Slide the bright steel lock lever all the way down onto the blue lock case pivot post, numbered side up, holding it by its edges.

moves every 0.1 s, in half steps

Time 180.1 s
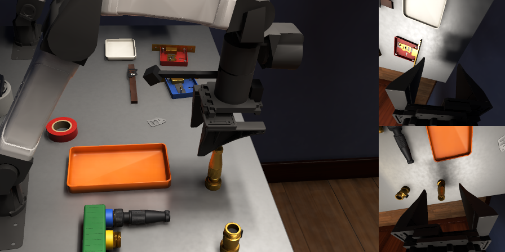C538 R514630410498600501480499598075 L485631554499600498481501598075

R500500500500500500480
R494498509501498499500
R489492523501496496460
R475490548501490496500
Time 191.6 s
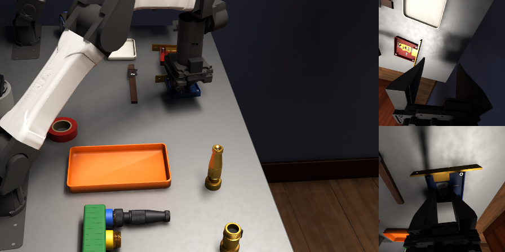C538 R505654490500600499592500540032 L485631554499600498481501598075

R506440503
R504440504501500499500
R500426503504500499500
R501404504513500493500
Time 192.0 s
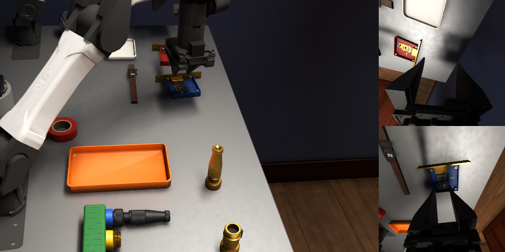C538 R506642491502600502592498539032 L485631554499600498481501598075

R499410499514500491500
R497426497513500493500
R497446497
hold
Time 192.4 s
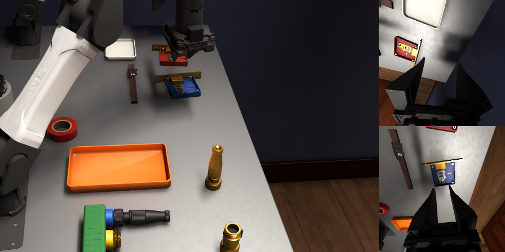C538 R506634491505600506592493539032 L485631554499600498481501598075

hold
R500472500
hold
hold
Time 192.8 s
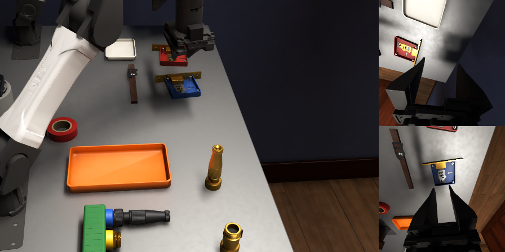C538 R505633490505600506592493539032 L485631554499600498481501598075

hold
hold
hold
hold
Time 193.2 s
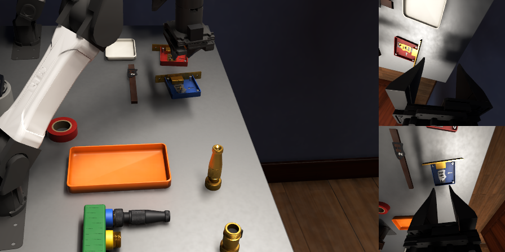C538 R505633490505600506592493539032 L485631554499600498481501598075

hold
hold
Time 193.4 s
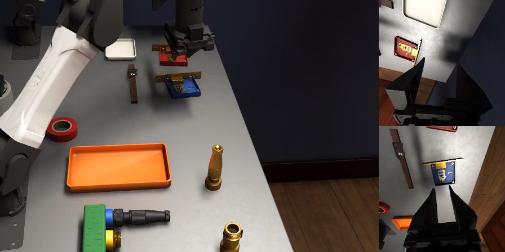C538 R505633490505600506592493539032 L485631554499600498481501598075

hold
hold
hold
hold
hold
hold
hold
hold
hold
hold
hold
hold
hold
hold
hold
hold
hold
hold
hold
hold
hold
hold
hold
hold
hold
hold
hold
hold
hold
hold
hold
hold
hold
hold
hold
hold
hold
hold
hold
hold
hold
hold
R500476500
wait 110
done
